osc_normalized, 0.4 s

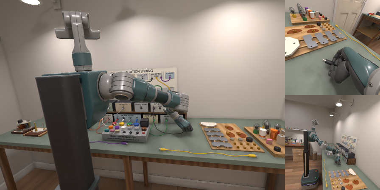R 528 -501 19, 29 -36 -89, -78 -62 0, 0, tips 18 35 105, 19 58 108, 7 44 65, -9 41 57, -21 40 52. Base. Camera -475 -360 529, 96 20 -21, 19 -98 -6

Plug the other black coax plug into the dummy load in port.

[0.012, 0.040, 0.519, 0.075, -0.047, 0.217, 1.00, -0.005, -0.057, 0.045, -0.012, 0.045, 0.052, 0.000, 0.013, -0.011, -0.006, 0.004, -0.009, -0.003, 0.009, -0.013, 0.000, 0.000, 0.000]
